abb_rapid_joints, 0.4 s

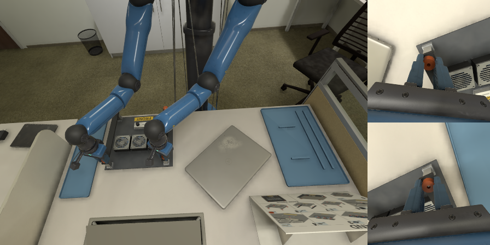R joints 16 35 68 0 -103 169, 614 -365 843, 0 0 -100, -8 -100 0, 22. L joints -32 38 62 0 -100 -169, 564 -91 844, 0 0 -100, -36 -93 0, 22. Torso joints 647. Base. Camera 874 91 1598, -55 -13 -83, -15 99 -6
T_ROB_R: MoveAbsJ [15.6,34.6,68.0,0.0,-102.6,169.0], vmax, fine, tool0;
T_ROB_R: g_MoveTo 22.2;
T_ROB_L: MoveAbsJ [-32.4,38.2,61.8,-0.1,-99.9,-169.1], vmax, fine, tool0;
T_ROB_L: g_MoveTo 22.1;
Set_torso [647.2];
Set_base [0.0,0.0,0.0];

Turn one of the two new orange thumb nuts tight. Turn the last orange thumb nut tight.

T_ROB_R: MoveAbsJ [15.6,34.7,67.9,0.0,-102.6,168.9], vmax, fine, tool0;
T_ROB_R: g_MoveTo 37.2;
T_ROB_L: MoveAbsJ [-32.4,38.0,62.1,-0.1,-100.0,-169.0], vmax, fine, tool0;
T_ROB_L: g_MoveTo 37.1;
Set_base [0.0,-0.2,0.0];
